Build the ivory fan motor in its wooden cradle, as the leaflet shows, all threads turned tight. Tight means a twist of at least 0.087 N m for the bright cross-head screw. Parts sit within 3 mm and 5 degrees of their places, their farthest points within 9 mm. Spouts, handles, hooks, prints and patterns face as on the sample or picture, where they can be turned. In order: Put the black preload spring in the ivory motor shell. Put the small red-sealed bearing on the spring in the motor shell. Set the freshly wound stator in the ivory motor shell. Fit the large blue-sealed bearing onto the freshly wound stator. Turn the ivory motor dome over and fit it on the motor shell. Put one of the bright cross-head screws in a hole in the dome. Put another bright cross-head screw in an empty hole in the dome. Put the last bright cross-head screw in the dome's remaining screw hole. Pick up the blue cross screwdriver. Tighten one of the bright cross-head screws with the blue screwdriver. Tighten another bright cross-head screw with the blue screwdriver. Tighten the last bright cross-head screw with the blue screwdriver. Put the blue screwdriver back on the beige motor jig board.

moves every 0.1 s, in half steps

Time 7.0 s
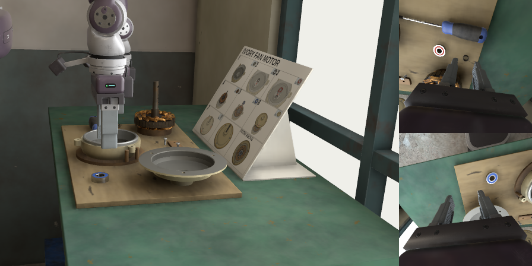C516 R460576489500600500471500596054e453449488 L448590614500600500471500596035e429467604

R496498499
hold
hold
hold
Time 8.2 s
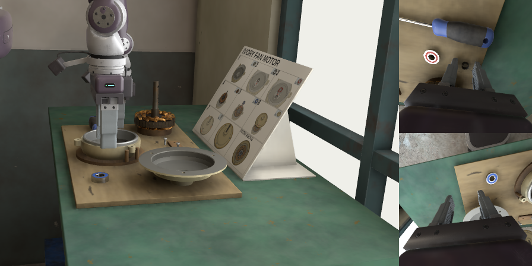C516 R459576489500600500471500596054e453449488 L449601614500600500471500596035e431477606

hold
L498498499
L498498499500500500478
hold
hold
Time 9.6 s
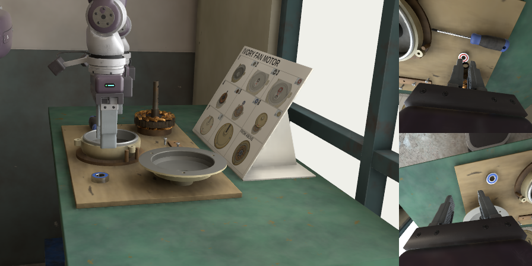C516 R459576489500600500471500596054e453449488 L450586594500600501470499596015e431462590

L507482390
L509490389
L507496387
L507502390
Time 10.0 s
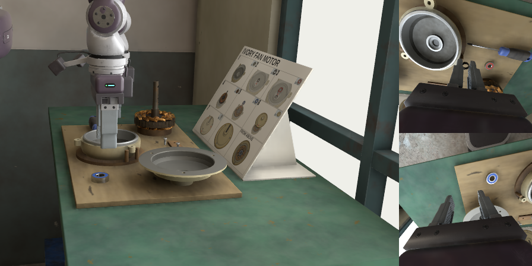C516 R460576489500600500471500596054e453449488 L452583571500600501471499596015e432460571

L506508397
L504512419
L503512444
L501508472
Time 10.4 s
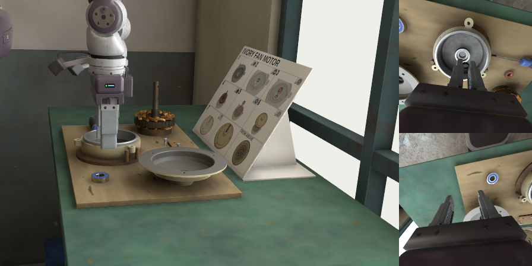C516 R460576489500600500471500596054e453449488 L454585553500600500471500596015e432463559

L499502492500500500500
hold
hold
L497514500
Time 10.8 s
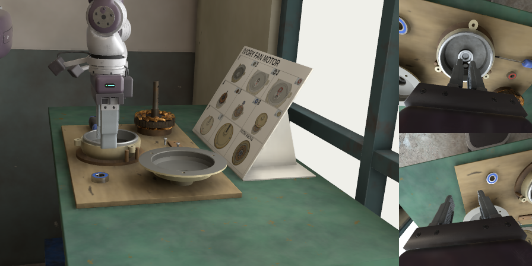C516 R460576489500600500471500596054e453449488 L454586552500600500471500596015e432463558

L497528500
L496538502
L499540502
L497532500
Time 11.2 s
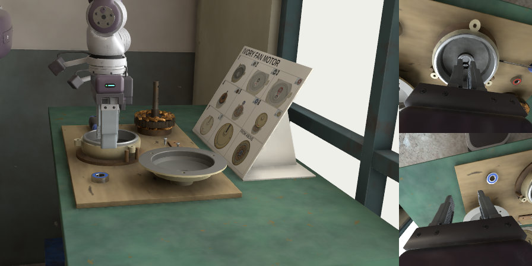C516 R460576489500600500471500596054e453449488 L454594552499600500471500596015e434470557

L497520500
L496510502
L499502502498500499510
L499500502500500500504
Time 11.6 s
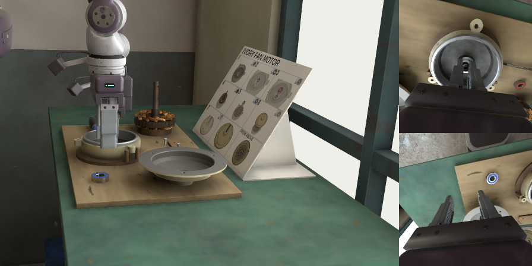C516 R459576489500600500471500596054e453449488 L454596552500600500471500596015e435473557

hold
hold
hold
hold
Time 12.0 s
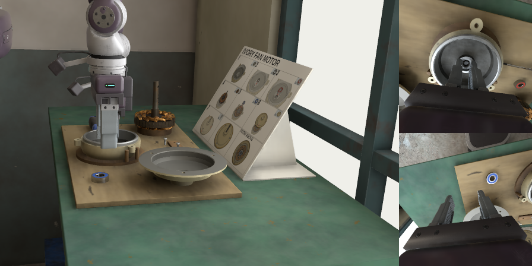C516 R460576489500600500471500596054e453449488 L454596552500600500471500596019e435473557

hold
hold
L497484500500500500508
L497468500
L499460502
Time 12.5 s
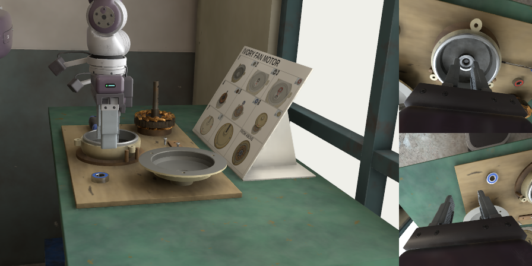C516 R460576489500600500471500596054e453449488 L454593552500600500471500596027e434470557

L499462504500500500518
L497468516
L495476530
L494482553
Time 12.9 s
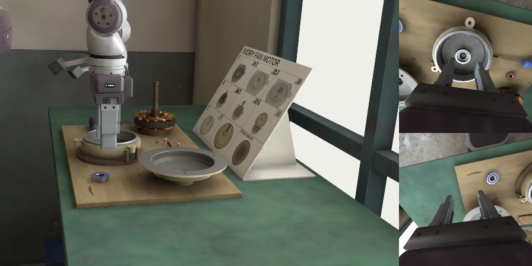C516 R460576489500600500471500596054e453449488 L454586555500600500471500596045e432464560

L494484574
L494490587
L493496591
L493506594500500500500
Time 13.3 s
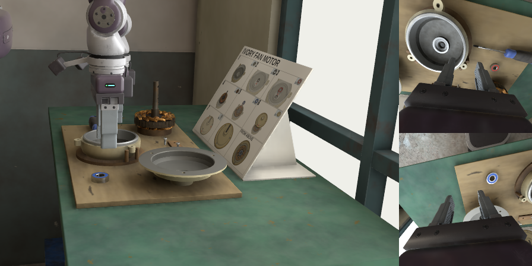C516 R460576489500600500471500596054e453449488 L453584572500600500471500596045e432461573

L491512593
L493518588
L495520580
L496518560
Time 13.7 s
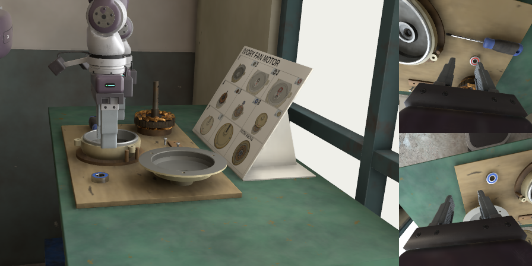C516 R460576489500600500471500596054e453449488 L452588591500600499471501596045e432464587

L496514539
L499508520
L498502506
hold
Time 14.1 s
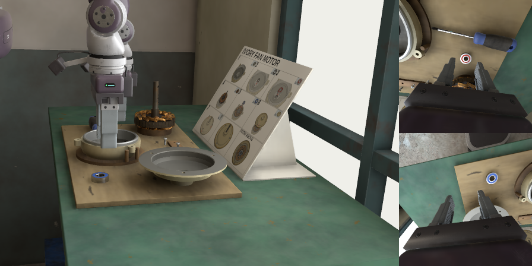C516 R460576489500600500471500596054e453449488 L452590596500600500471500596045e432467592

hold
L499512502
L499526502
L499538502
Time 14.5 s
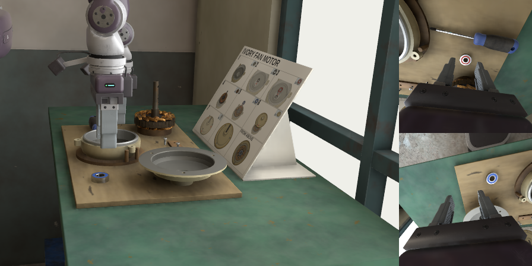C516 R459576489500600500471500596054e453449488 L452593596500600500471500596045e433469592

L499540502
L499532502
L497520500
L497510500
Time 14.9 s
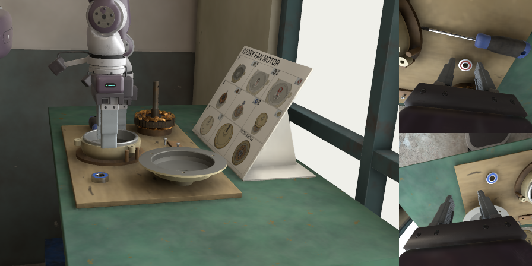C516 R460576489500600500471500596054e453449488 L452600597500600500471500596045e435476592

hold
hold
L498498499
L498498499500500500460
L498498499500500500460
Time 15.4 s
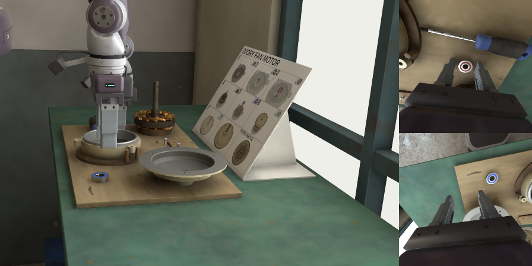C516 R460576489500600500471500596054e453449488 L452601597500600500471500596040e435476592

L497498500500500500460
hold
L498496499
L500480497
L499460492
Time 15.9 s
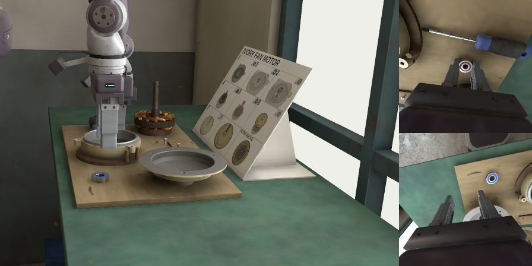C516 R460576489500600500471500596054e453449488 L452599596500600500471500596028e435475592

L499444467
L501436440
L502444420
L504456406
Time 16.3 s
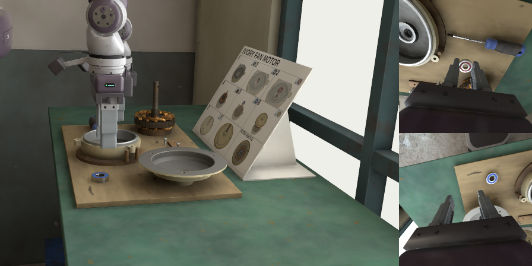C516 R459576489500600500471500596054e453449488 L452587585500600500471500596028e433464583

L502472399
L504484398
L504496398
L504506403
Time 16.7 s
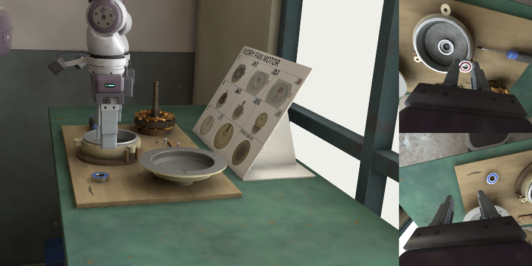C516 R460576489500600500471500596054e453449488 L453583564500600500471499596028e431461566

L501512425498500499500
L500512450
L500508476
hold
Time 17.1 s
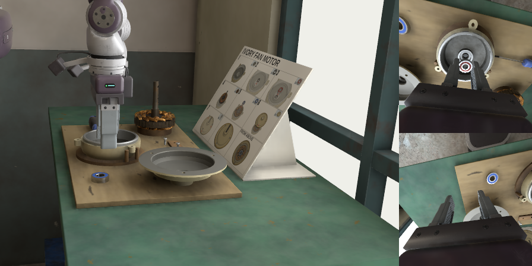C516 R460576489500600500471500596054e453449488 L454586552500600500471500596028e431463558

hold
hold
L496518502
L496536502
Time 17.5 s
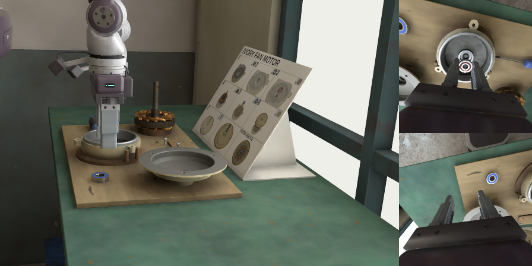C516 R460576489500600500471500596054e453449488 L454587552500600500471500596028e432465558

L497542500
L497536500
L497526500
L497516500
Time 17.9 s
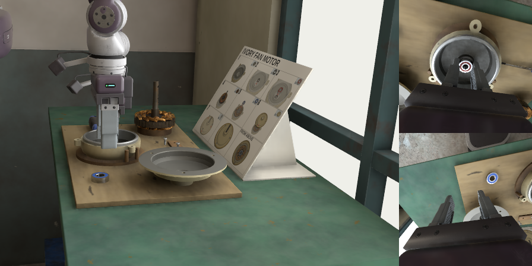C516 R460576489500600500471500596054e453449488 L454596552500600500471500596028e434472557

L499506502
hold
hold
hold
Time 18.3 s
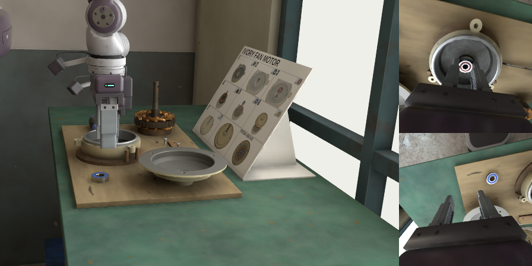C516 R459576489500600500471500596054e453449488 L454596552500600500471500596028e434472557

L497502500
L497498500500500500510
L497498500500500500507
hold
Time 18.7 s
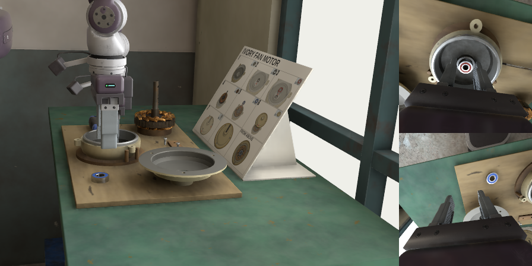C516 R460576489500600500471500596054e453449488 L454596552500600500470501596037e434472557

hold
hold
L499492502
L499484502
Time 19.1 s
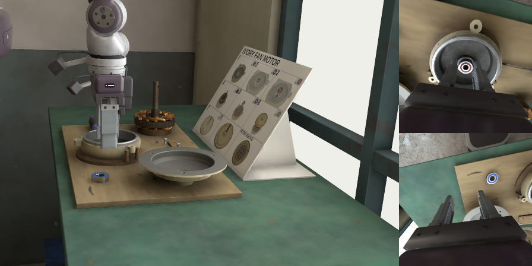C516 R460576489500600500471500596054e453449488 L454595552500600500471500596035e434472557

L499482502
L499484502
hold
hold
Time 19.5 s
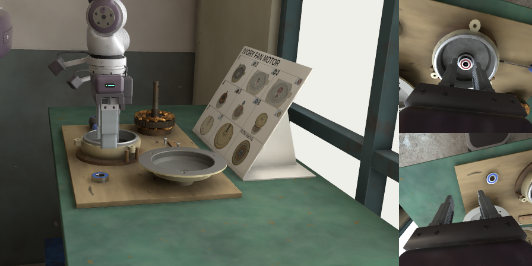C516 R460576489500600500471500596054e453449488 L454592552500600500471500596035e433469557

L500498500500500500473
hold
hold
hold
L496500502
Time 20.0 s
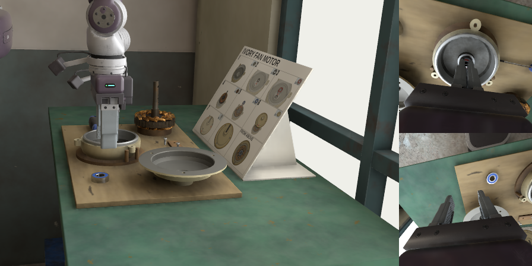C516 R460576489500600500471500596054e453449488 L454592552500600500471500596007e433469557

L496510502
L497520500
L499522502
L499522502
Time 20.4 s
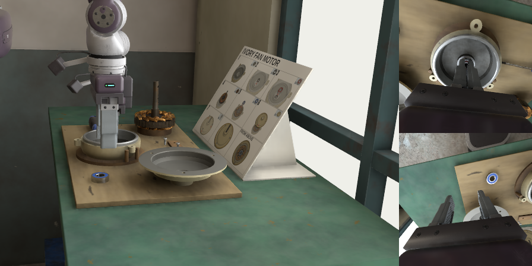C516 R459576489500600500471500596054e453449488 L454595552500600500471500596006e434471557

L497530503
L497534503
L496530502
hold
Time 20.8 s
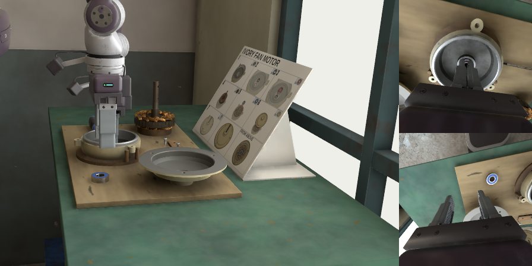C516 R459576489500600500471500596054e453449488 L454596552501600500471501596006e435473557

hold
hold
L497518503
L497504503
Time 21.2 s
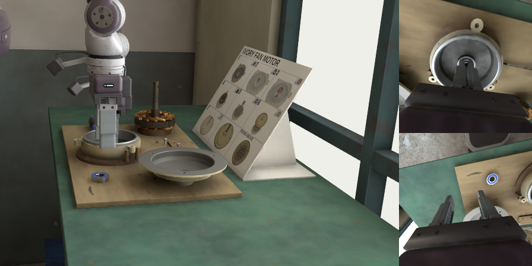C516 R459576489500600500471500596054e453449488 L454596552501600500471500596006e435473557

L497486503
L497466503
L497456500
L496462502500500500533
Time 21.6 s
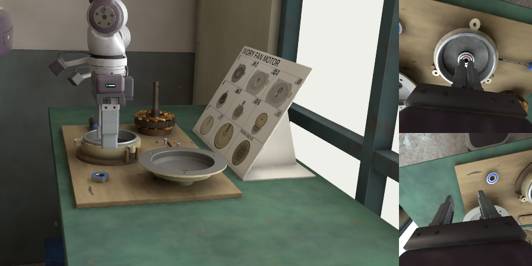C516 R460576489500600500471500596054e453449488 L454589552500600500471501596009e433467557

L503468515
L511468533
L521460555
L525450575
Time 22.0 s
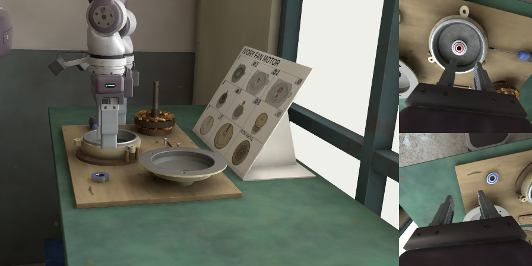C516 R460576489500600500471500596054e453449488 L457582560500600499471501596040e432461563

L529444583
L531444587
L531448587
L534448590
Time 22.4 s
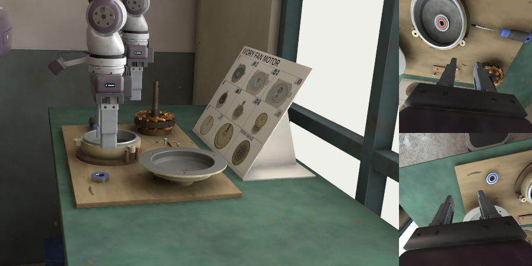C516 R460576489500600500471500596054e453449488 L464570579500600499471501596040e429454576

L534452592
L535456594
L534466592
L531474590
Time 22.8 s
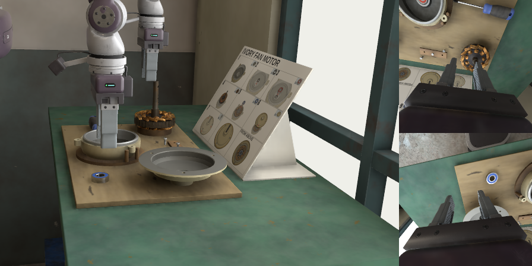C516 R460576489500600500471500596054e453449488 L472562599500600499471501596040e428452588

L525486572
L518494550
L509498526
hold
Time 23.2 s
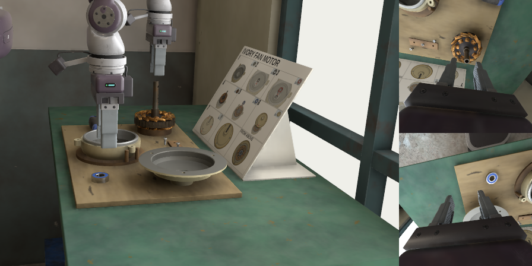C516 R460576489500600500471500596054e453449488 L475560608500600500471500596040e429454594

hold
hold
hold
L499514502
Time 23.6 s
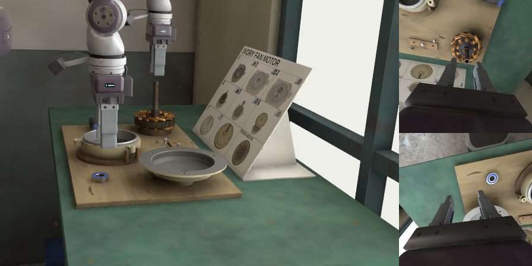C516 R460576489500600500471500596054e453449488 L475561608500600500471500596040e429454594

L497530503
L496544505
L497548503
L496548502
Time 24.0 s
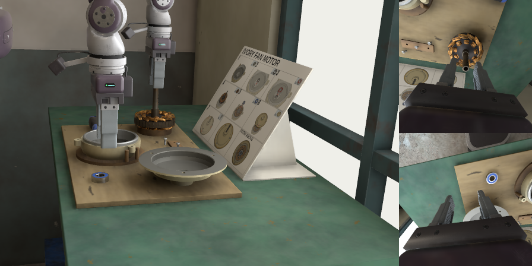C516 R460576489500600500471500596054e453449488 L475570609500600500471500596040e432460595

L497546500
L497534500
L498522499
L498510499
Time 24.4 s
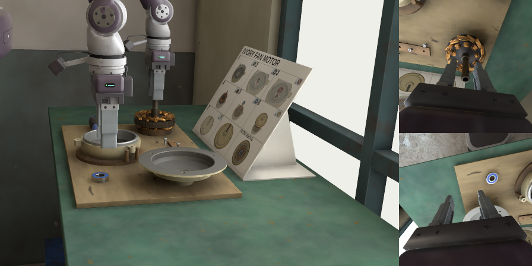C516 R460576489500600500471500596054e453449488 L475577609500600500471500596040e434466596

hold
L497498500
hold
L497498500500500500460
hold
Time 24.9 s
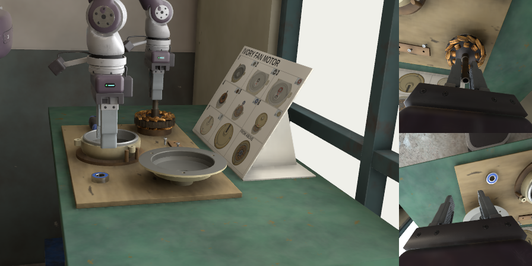C516 R460576489500600500471500596054e453449488 L475578609500600500471500596014e434466596

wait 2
L500496500
L500480500
L500460497
L496436486
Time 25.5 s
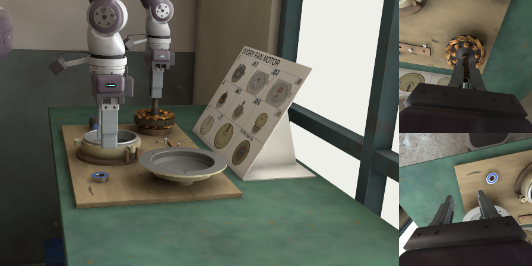C516 R460576489500600500471500596054e453449488 L475575609499600500471500596014e433464595

L486420467
L474434438
L468456417
L463472408
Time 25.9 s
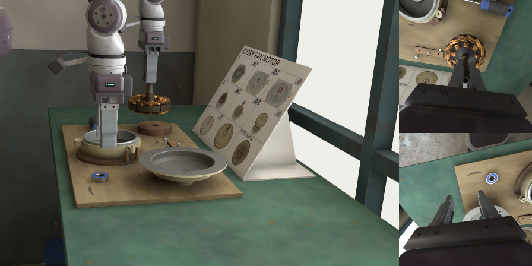C516 R459576489500600500471500596054e453448488 L471564597500600500471500596014e428452588

L465470406
L463468408
L463468408
L463468408
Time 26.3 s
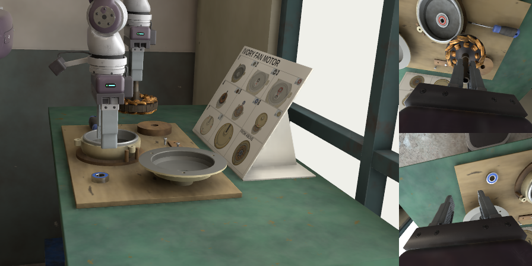C516 R460576489500600500471500596054e453448488 L463560577500600500471500596014e423445576

L463470408
L463472411
L467474419
L475478437
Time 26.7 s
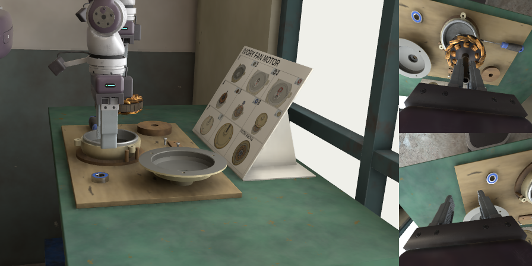C516 R460576489500600500471500596054e453449488 L456555558500600500471500596014e418441565

L482484456
L491488479501500498500
hold
hold
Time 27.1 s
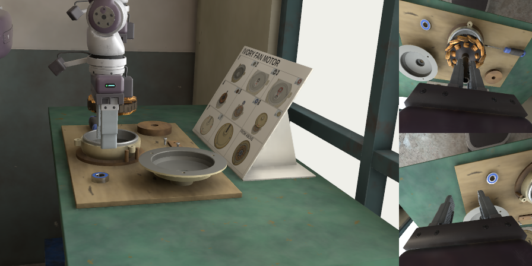C516 R460576489500600500471500596054e453449488 L454554552500600500471500596014e416440561

hold
Re498500499 L497506500e517508496
L496524499
L494540500
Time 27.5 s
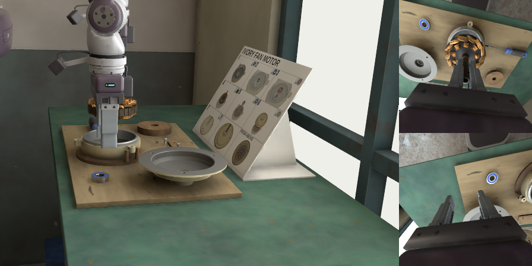C516 R460576489500600500471500596054e452448488 L454558552500600500471500596014e419441561

L497546500
L496546502
L496538502
L494528500
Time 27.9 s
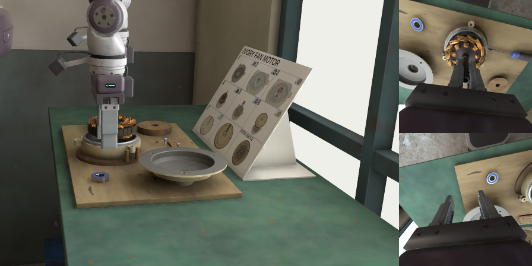C516 R460576489500600500471500596054e452449488 L454570552500600500471500596014e425450559

L496518499
L497512500
L499508502
L499506502
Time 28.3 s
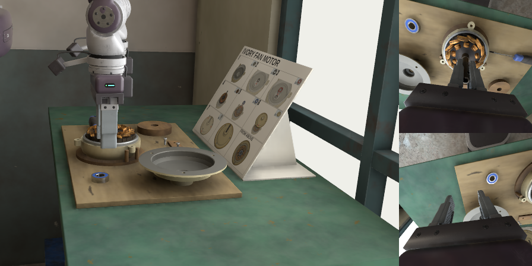C516 R459576489500600500471500596054e453449488 L453574552499600500471500596014e427454559

L500510500
L500516500
L499520502
L499518502
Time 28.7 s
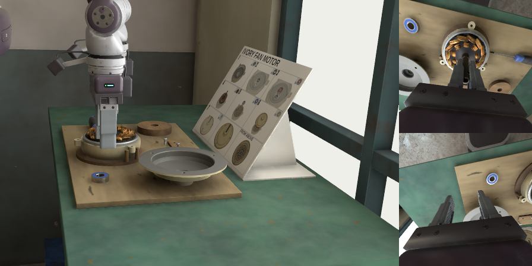C516 R459576489500600500471500596054e453449488 L454576552499600500471499596014e428455558

hold
hold
R494504516 L499500502
R490514533 L499500502498500499521
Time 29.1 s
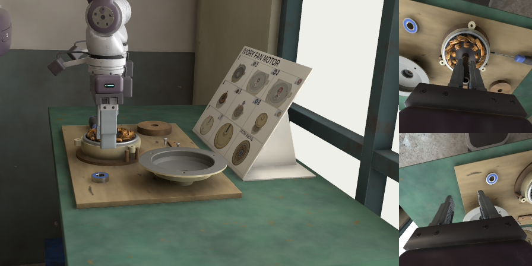C516 R459577490500600500471500596054e453449490 L454576552500600500471500596014e428455558

R483528551 L499498502
R478538565
R474548570e513548574 Le499498502
R476550564 L494496500
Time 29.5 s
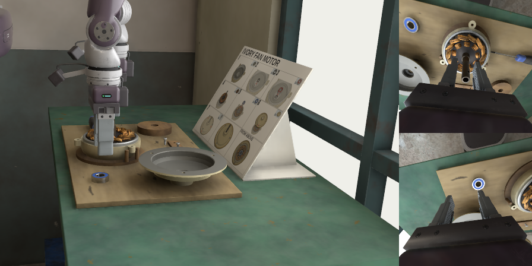C516 R455585502500600499471501596054e455457503 L454576552500600500471500596035e428455559

R483542551 L497480500
R488528532 L499458502500500500534
R493514515 L498432506
L494420516
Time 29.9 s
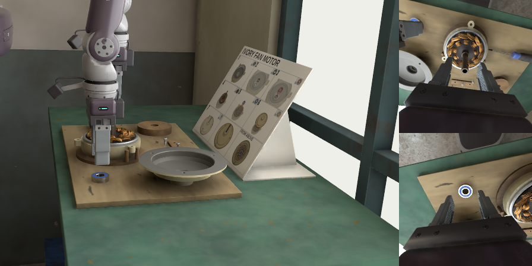C516 R453592510500600499471501596054e455464511 L454568552500600500471500596069e424448560

L488440551
L483472588
L480488606
L478490608
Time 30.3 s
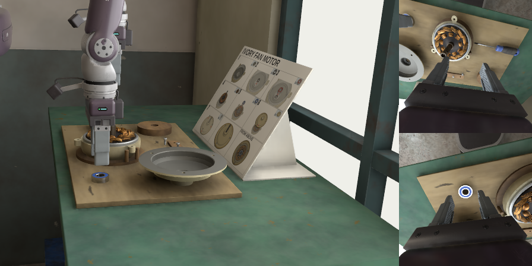C516 R453592510500600500471500596054e455464511 L451559568500600499471501596069e419441571

L477490607
L477492607
L477496607
L477498607
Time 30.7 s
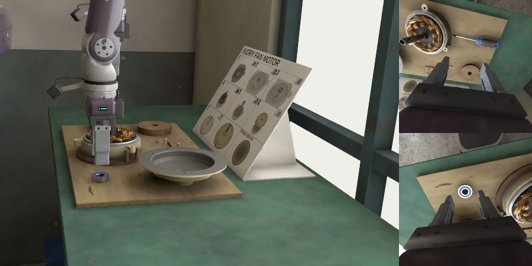C516 R453592510500600500471500596054e455464511 L447558591500600499471501596069e416439585

L479504604
L480512597
L483516575
L487514552
